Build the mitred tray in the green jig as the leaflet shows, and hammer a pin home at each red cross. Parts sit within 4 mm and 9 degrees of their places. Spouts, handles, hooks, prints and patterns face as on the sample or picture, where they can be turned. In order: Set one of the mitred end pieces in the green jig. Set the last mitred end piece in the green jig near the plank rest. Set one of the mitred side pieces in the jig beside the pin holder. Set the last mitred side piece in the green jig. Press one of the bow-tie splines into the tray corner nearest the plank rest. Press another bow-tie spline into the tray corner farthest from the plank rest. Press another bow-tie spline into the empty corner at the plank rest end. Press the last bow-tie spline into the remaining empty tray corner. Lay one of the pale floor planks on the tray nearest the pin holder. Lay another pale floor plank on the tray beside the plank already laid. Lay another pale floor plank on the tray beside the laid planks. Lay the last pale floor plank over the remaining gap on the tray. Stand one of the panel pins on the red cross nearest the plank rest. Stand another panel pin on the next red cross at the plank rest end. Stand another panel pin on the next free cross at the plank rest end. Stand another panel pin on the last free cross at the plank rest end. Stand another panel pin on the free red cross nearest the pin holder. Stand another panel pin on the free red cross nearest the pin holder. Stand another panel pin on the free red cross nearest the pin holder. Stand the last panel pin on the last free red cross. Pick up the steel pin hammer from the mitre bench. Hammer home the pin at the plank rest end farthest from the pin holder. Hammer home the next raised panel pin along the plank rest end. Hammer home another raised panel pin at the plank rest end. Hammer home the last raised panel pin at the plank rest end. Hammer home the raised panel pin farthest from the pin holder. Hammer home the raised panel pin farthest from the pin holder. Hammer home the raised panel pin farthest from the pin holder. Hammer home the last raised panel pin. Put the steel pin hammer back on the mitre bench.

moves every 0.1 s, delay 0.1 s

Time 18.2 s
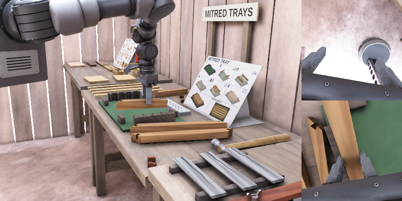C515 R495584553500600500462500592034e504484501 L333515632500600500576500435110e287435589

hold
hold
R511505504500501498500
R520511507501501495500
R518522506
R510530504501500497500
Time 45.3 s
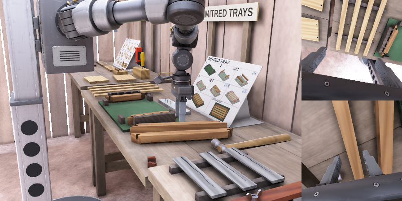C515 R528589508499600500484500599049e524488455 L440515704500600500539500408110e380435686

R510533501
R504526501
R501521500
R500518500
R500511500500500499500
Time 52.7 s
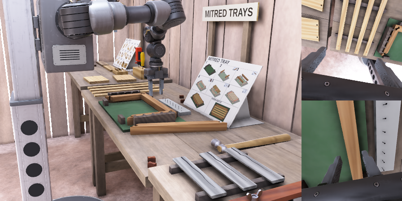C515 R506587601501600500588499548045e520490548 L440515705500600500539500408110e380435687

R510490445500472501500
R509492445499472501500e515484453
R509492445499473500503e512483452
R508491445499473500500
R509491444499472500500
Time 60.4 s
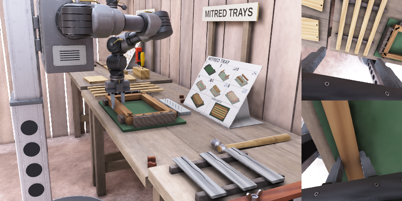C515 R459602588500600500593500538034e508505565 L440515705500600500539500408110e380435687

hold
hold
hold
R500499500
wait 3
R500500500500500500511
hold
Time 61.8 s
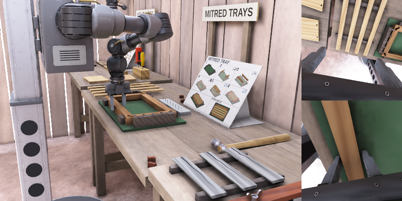C515 R459603588500600500593500538045e508506564 L440515705500600500539500408110e380435687

R503467497499499500500
R508459492499497500500
R518463480500494500500
R528474468500491500500
R535484461500489500500
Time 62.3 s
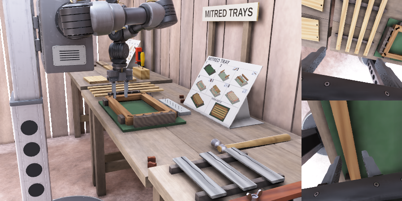C515 R464586583500600500590500543045e512493560 L440515705500600500539500408110e380435687

R537489459500488500500e529485451
R537491458499487500500e529486446
R536491459499488500500e525488443
R535490457499488500500
R534490456500488500500
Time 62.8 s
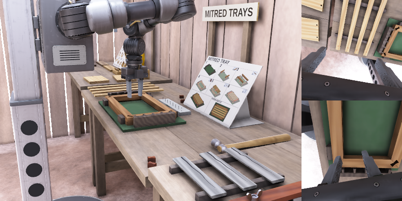C515 R483580562500600500579500561045e527486534 L440515705500600500539500408110e380435687

R532491455500488500500
R530491454500488500500e505482436
R528490453499488500500e500479436
R526490452499487499500e497486432
R524491451500487499500e492495428
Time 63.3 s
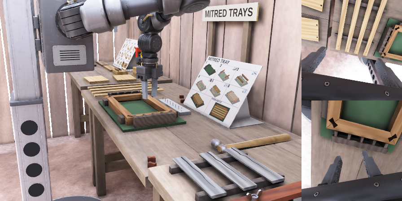C515 R499575539500600500564500577045e533479500 L440515704500600500539500408110e380435687

R523491450500488500500e486497427
R522490449500488500500
R521490449499488500500
R519491448499488500500
R518491448499488500500
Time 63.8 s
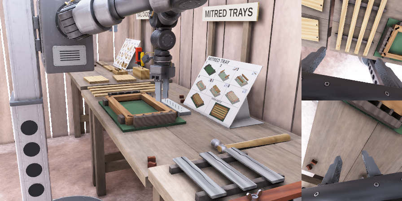C515 R511570513500600500546500589045e525478461 L440515704500600500538500408110e380435687

R518491448500488499500
R518491449500489499500e462509451
R514493459499491500500
R510495472499493500500
R506497485e489499489
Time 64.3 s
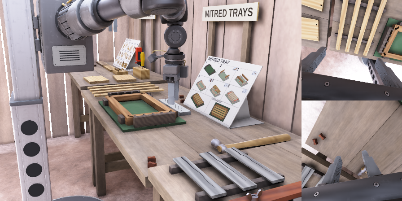C515 R519566489499600501529499596045e507483433 L440515704500600500539500408110e380435687

R504498493499498499500e495495496
hold
hold
hold
B500500497
B500500485
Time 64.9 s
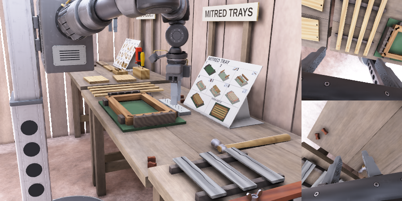C515 R521566486500600500526500597045e504483430 L440515704500600500539500408110e380435687

B500500466
R500500498 L501500499 B500500449
R500501497 L502499498 B500500439
L502499498 B500500438
B500500445
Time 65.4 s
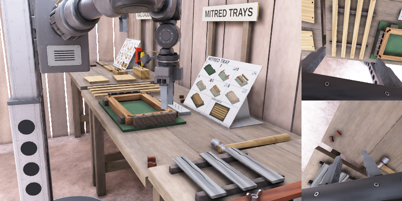C515 R511565470500600500538500593045e487483417 L460515698500600500526500404110e397435688

B500500460
B500500479
R500499502 L498500502
R501499502 L498500502
hold
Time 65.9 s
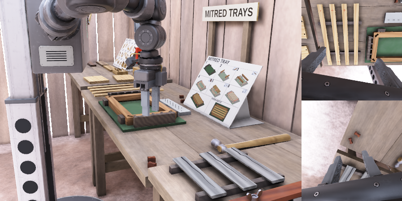C515 R500566457500600500549500587045e470483407 L477515689500600500514500401110e415435687

hold
hold
hold
L500500501
L499501504499499499500
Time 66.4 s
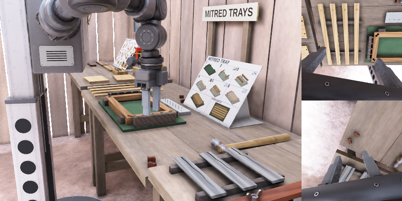C515 R501565458500600500549500587045e471483408 L477515689500600500514500401110e414435687

L498502507498497498500
L497504511497496497500
L495506516496495495500
L494509520495493494500e480517515
L494513523494492493500e479521516
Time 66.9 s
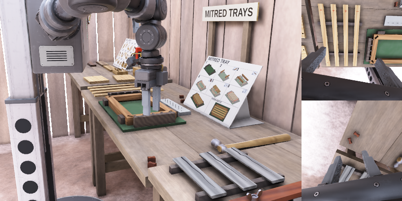C515 R501566458500600500549500587045e471483408 L475517694505600496519495402110e409439691

L494517525493491493500e478527519
L494523525492490492500e477534522
L495529525490490492500e477540522
L497536523489490492500
L501543519489490492500
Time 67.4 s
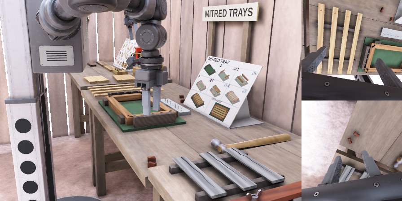C515 R501565458500600500549500587045e471483408 L472527706520597484533478408110e398454701

L506549513488491493500
L512554505487493494500e498561519
L519559497488495494500e505565516
L528561487488497495500e515566513
L536561478489499496500
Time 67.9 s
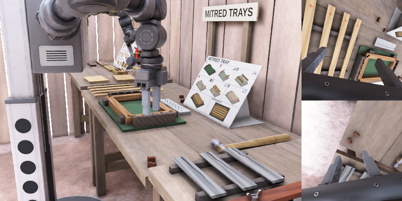C515 R501565458500600500549500587045e471482408 L476552711535588467541454421110e394484711

L543560468490502497500e536561502
L549556458492504498500e546554498
L556548449494507498500e555547492
L558541444496509498500e561539487
L558535439499511499500e567529482
